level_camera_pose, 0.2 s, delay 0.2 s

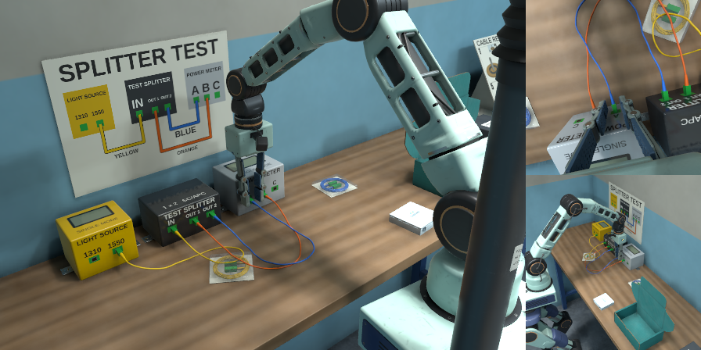R -50 558 1015, -1 100 1, -80 0 -59, 28. Base. Camera 617, -2 45 90, 100 4 0
R488639504499600501420500441028 B500500500

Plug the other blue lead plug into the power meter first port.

R494625495
